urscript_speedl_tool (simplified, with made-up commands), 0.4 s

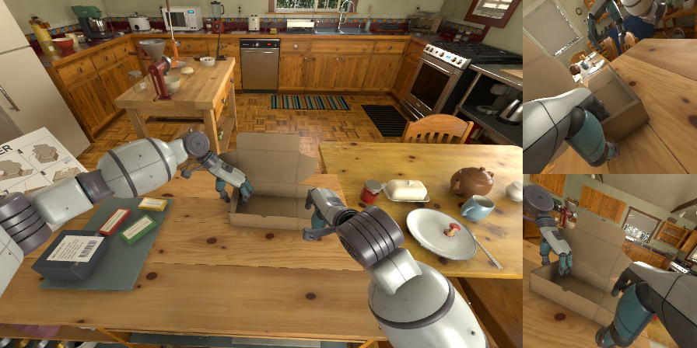R 138 517 392, -18 95 26, 7 -25 96, 46, tips 22 10 153, 23 98 146, 8 54 93. L -100 611 554, 1 100 0, -100 1 9, 35, tips 21 -31 153, 29 -87 154, 6 -86 154. Base. Head 9 41. Camera 647, 0 66 75, 100 0 0

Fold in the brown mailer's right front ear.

right: speedl(in_tool([-0.008, -0.004, 0.004, -0.02, 0.02, 0.00]), a=5)
right: rq_move(177)
right: set_thumb([0.002, 0.007, -0.008])
right: set_index([0.001, -0.007, -0.011])
right: set_middle([0.000, 0.003, 0.000])
left: speedl(in_tool([0.014, -0.021, -0.168, 0.02, 0.00, 0.00]), a=5)
left: rq_move(126)
left: set_thumb([0.000, 0.023, 0.000])
left: set_index([0.000, -0.019, 0.001])
left: set_middle([0.000, -0.017, 0.002])
set_base([0.000, 0.000, 0.000])
set_head([0.00, 0.00])
